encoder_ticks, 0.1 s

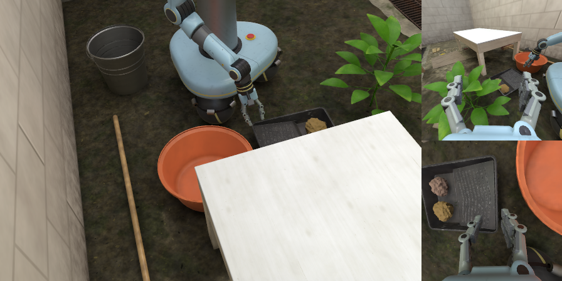R joints -1 -4 84 -5 -44 -140, 358 -218 182, 32 -1 -95, -59 -79 -19, 40. L joints 9 45 75 -48 75 -115, 464 352 485, 39 -90 -18, -92 -38 -11, 104. Torso joints 104. Camera 1078 -1166 1413, -48 46 -75, 76 65 -9
2038,2007,2998,1990,1543,450,40,2155,2555,2907,1501,2897,740,104,104

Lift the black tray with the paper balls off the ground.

2043,2005,3025,1990,1535,448,40,2149,2575,2935,1529,2880,730,104,80
